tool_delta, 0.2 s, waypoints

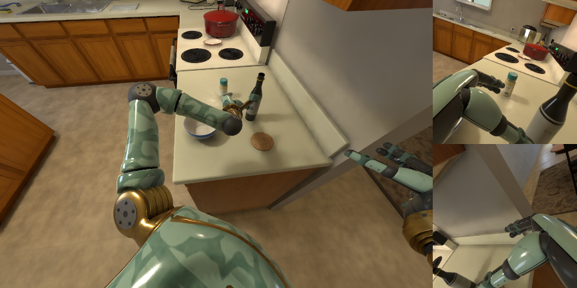R 266 212 130, -30 25 92, 94 21 25, 81, tips 13 -10 103, 18 89 104, 3 90 105. L 87 353 437, 63 47 62, 70 1 -72, 81, tips 13 10 103, 18 -89 104, 3 -90 105. Camera 1427, 0 82 57, 100 0 0

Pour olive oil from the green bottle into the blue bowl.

R500500500500500500500 L485501518500515500500t500500500i500500500m500500500
